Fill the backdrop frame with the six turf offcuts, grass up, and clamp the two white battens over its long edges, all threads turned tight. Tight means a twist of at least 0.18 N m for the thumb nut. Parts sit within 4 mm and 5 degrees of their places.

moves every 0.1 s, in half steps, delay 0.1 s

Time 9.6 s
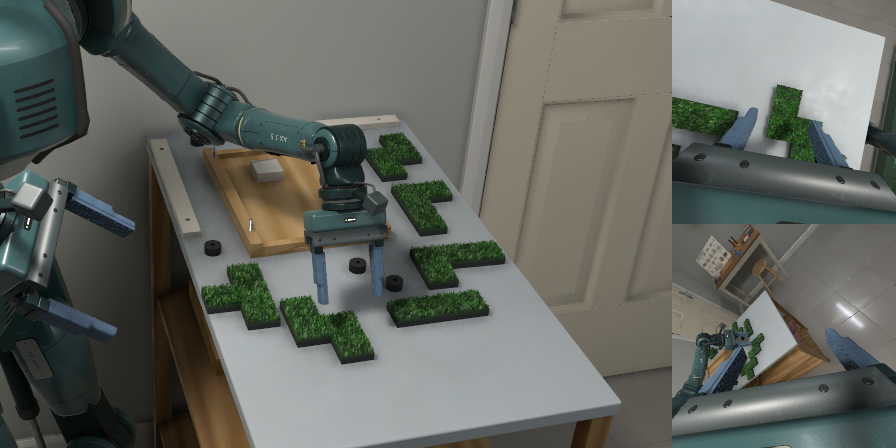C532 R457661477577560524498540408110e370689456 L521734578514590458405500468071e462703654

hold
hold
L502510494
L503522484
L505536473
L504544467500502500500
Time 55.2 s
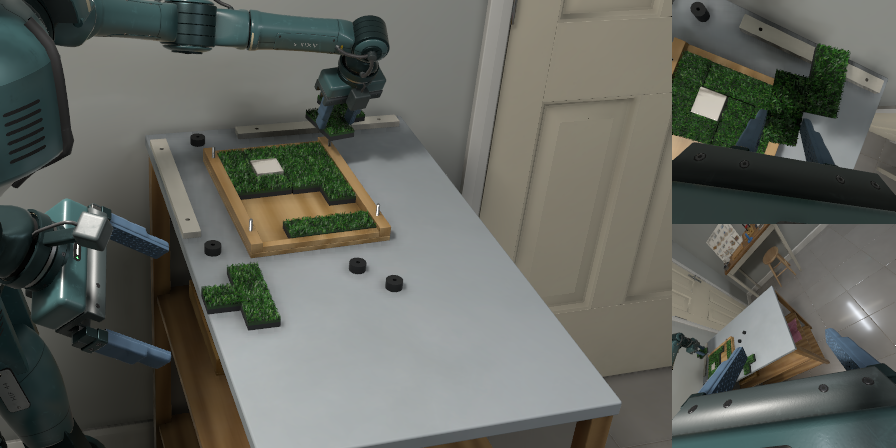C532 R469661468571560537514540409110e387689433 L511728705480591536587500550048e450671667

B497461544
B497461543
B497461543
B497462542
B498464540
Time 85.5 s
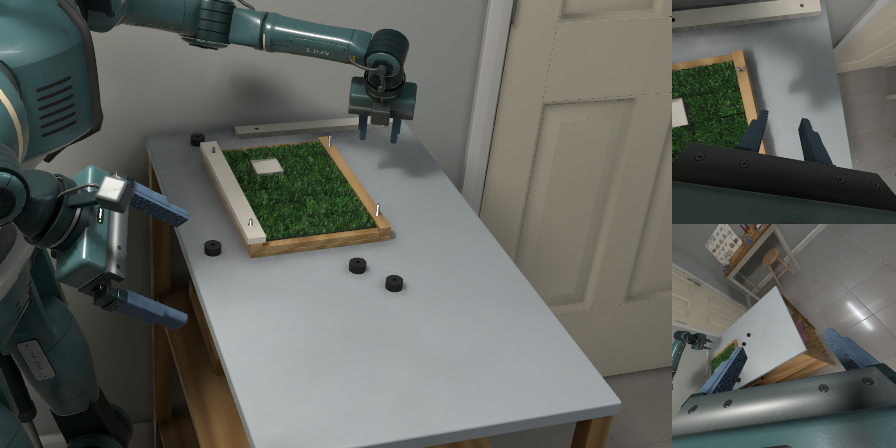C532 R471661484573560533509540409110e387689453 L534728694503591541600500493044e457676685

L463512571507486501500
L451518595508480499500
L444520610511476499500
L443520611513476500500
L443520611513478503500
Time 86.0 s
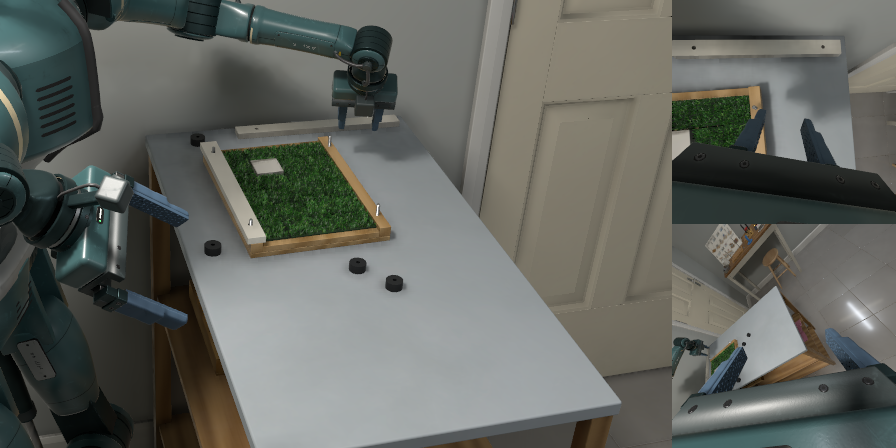C532 R471661484573560533509540409110e387689453 L524731713497588547600500507050e450674691

L444520607512478502500
L449516598512480502500
L457514582509482502500
L469510558506488502500
L482506534504494501500
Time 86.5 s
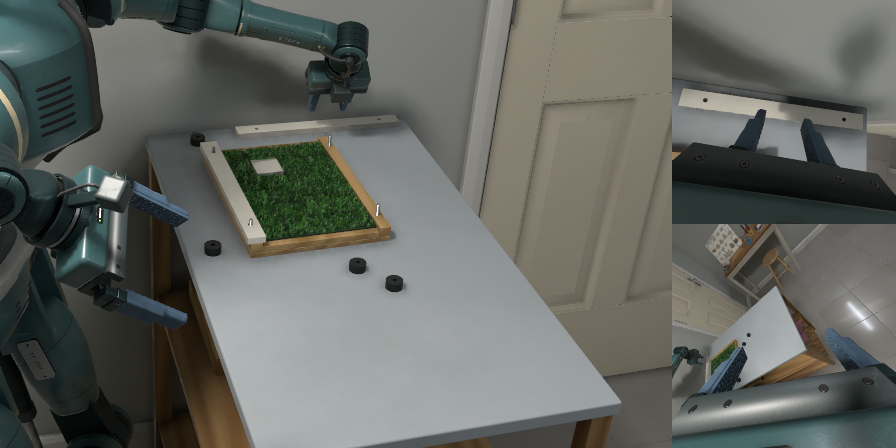C532 R471661484573560533509540409110e387689453 L510736740485583554596500527050e446673694

L493502515
hold
L500500500500498500500
hold
L500500500500500500500
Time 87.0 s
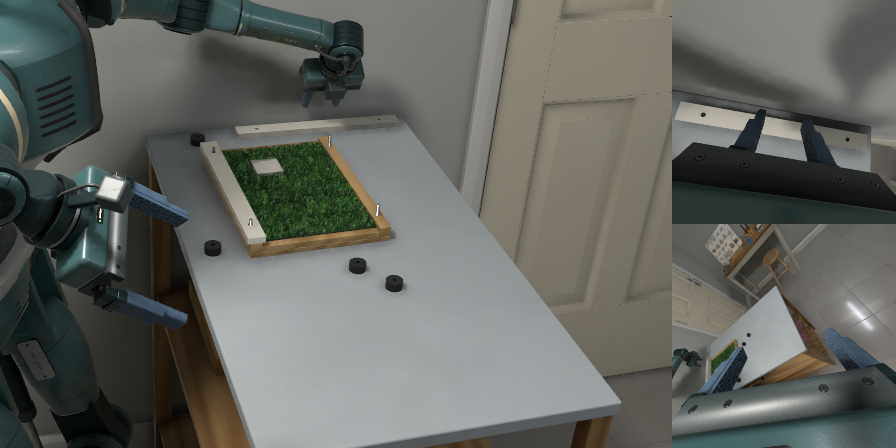C532 R471661484573560533509540409110e387689453 L507737745483582555595500530050e446673694

hold
hold
L500506500
L500514500
L501522498500498500500
L501528498
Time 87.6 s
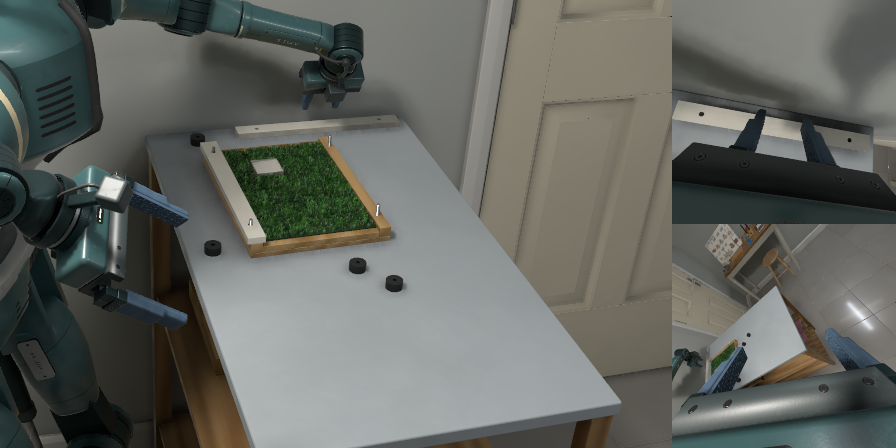C532 R471661484573560533509540409110e387689453 L507739745483582555595500530050e447674694

L501528498
L500528500
L500522500
L500516500500498500500
L501510496
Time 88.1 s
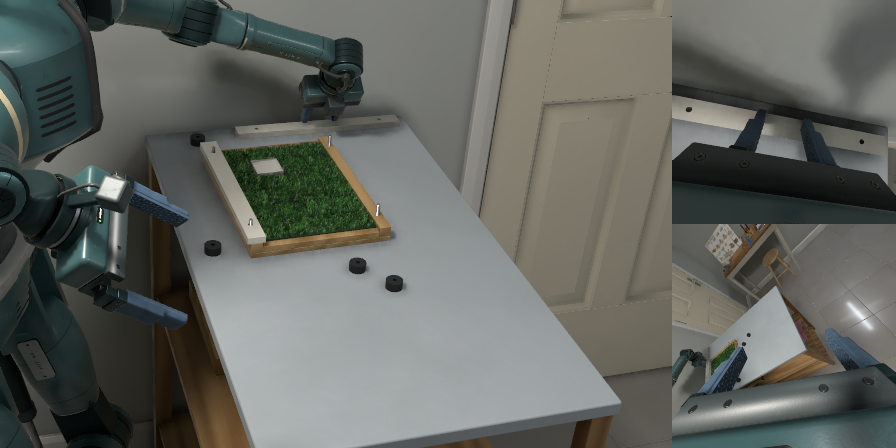C532 R471661484573560533509540409110e387689453 L507746744482582554595500531050e449677691

L504506493
L506506481
L510506469
L508506465
L508506465
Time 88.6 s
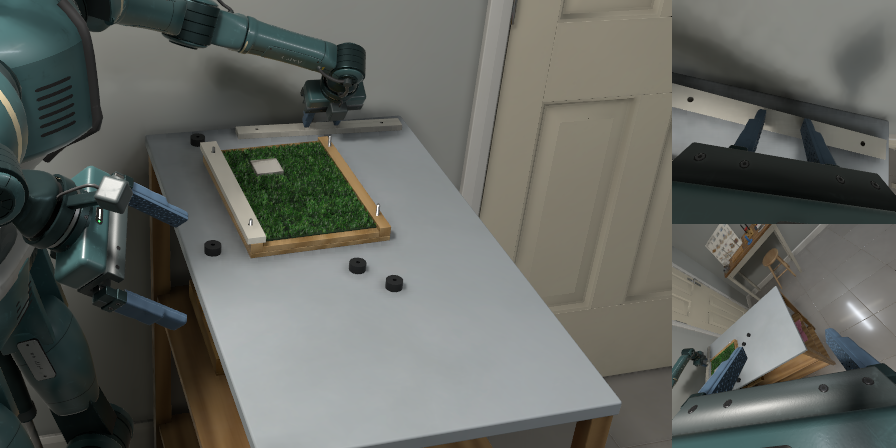C532 R471661484573560533509540409110e387689453 L509746740482582555595499532050e450678690

L506506474
L504506483
hold
hold
hold
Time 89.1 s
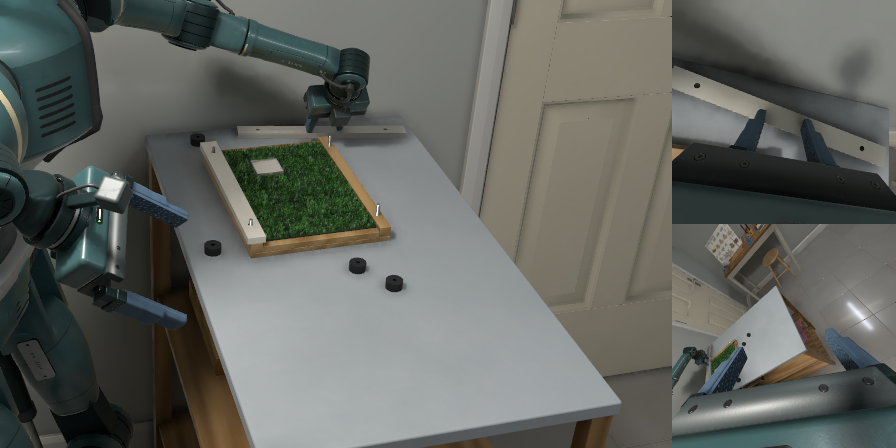C532 R471661484573560533509540409110e387689453 L510746736482582555595499532050e450678690

L500502497
L500498500
L496492507
L493486518
L490488531
L486496538
L487506537
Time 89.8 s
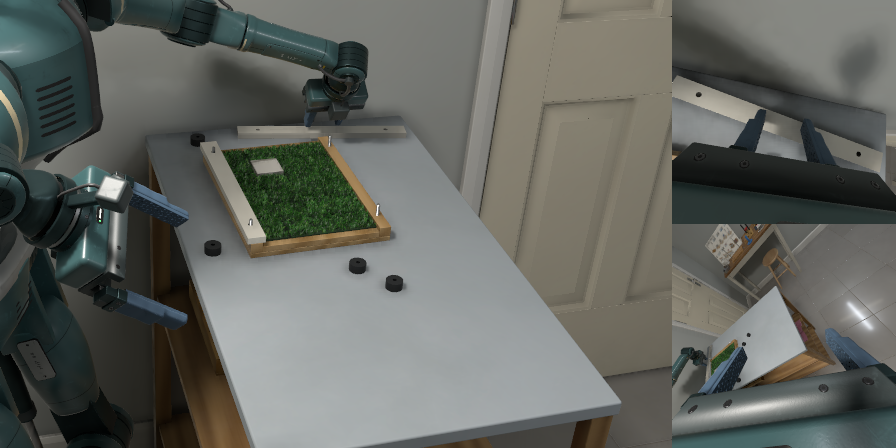C532 R471661484573560533509540409110e387689453 L509744739482582554595500531050e449677691

L491514526
L498518512
L501518498
L505512488
L506506481
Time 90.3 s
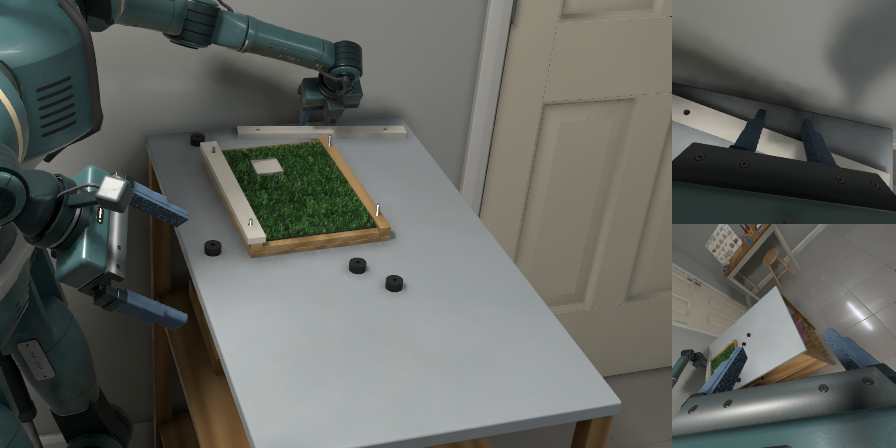C532 R471661484573560533509540409110e387689453 L507747745482582554595500531050e450678690

L507502477
L508502478
L507502482
L505502488
hold
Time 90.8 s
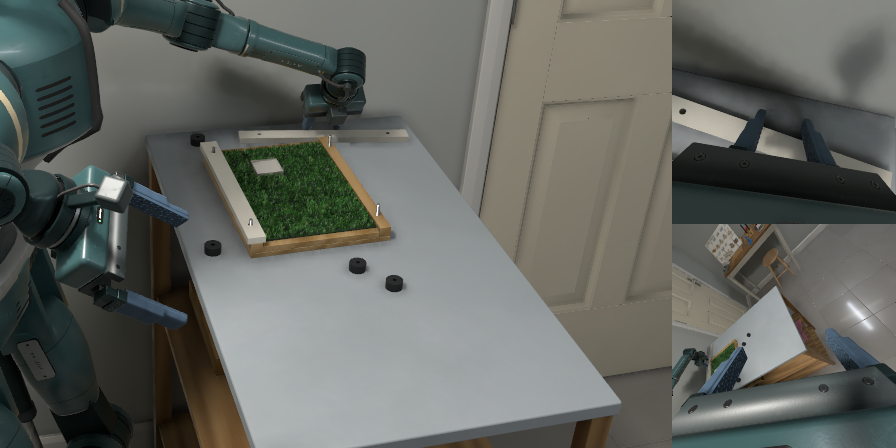C532 R471661484573560533509540409110e387689453 L509748740482582554595500531050e450679689

hold
L500500500
hold
L500496500
L500482500
L500462500
L500434500500504500500
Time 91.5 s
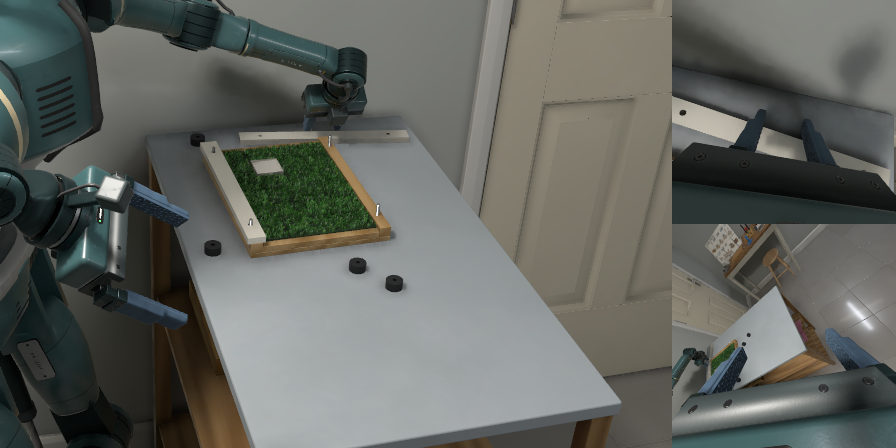C532 R471661484573560533509540409110e387689453 L509747739482582554595500531050e450678690

L503418500500510500503
L505426497497526500500
L508452494493546499500
L512478492490572499500
L517500489489590501500
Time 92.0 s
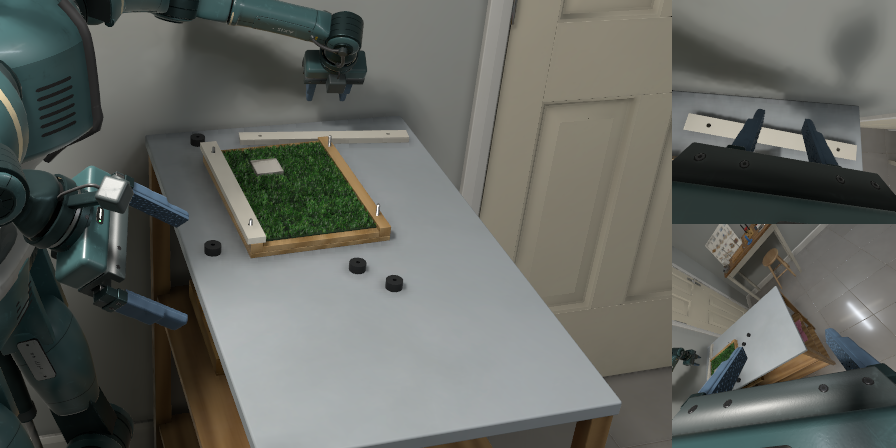C532 R471661484573560533509540409110e387689453 L510730738493583555599500513053e441669699

L520512486489598504500
L519512487488598505500
L517510489489592507500
L516510490490586505500
L516510490493580505500
